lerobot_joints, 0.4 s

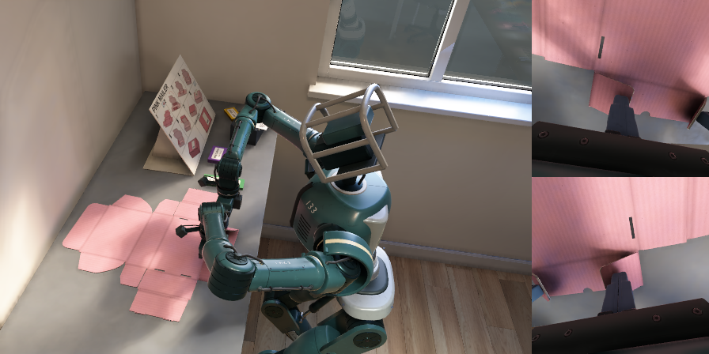R joints 103 34 -100 119 98 -76 90, 366 -69 900, 2 10 -99, -9 -99 -10, 0. L joints 116 32 -116 116 -72 65 -109, 383 84 899, 0 -10 -100, -8 -99 10, 0. Torso joints 312. Base. Camera 245 1042 2031, 1 -77 -64, -99 -8 9
{"right_j1.pos": 103.4, "right_j2.pos": 33.5, "right_j3.pos": -100.4, "right_j4.pos": 119.4, "right_j5.pos": 97.9, "right_j6.pos": -76.0, "right_j7.pos": 89.6, "right_grip.pos": 0, "left_j1.pos": 116.4, "left_j2.pos": 31.7, "left_j3.pos": -116.0, "left_j4.pos": 116.2, "left_j5.pos": -72.4, "left_j6.pos": 65.3, "left_j7.pos": -108.9, "left_grip.pos": 0, "t1.pos": 311.8, "forward.pos": 0.0, "left.pos": 0.0, "turn_left.pos": 0.0}

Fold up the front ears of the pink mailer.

{"right_j1.pos": 111.8, "right_j2.pos": 36.0, "right_j3.pos": -99.5, "right_j4.pos": 126.7, "right_j5.pos": 95.0, "right_j6.pos": -79.8, "right_j7.pos": 95.2, "right_grip.pos": 21, "left_j1.pos": 125.6, "left_j2.pos": 35.9, "left_j3.pos": -115.9, "left_j4.pos": 123.8, "left_j5.pos": -77.8, "left_j6.pos": 66.2, "left_j7.pos": -103.4, "left_grip.pos": 21, "t1.pos": 312.1, "forward.pos": -0.1, "left.pos": 0.1, "turn_left.pos": 0.0}
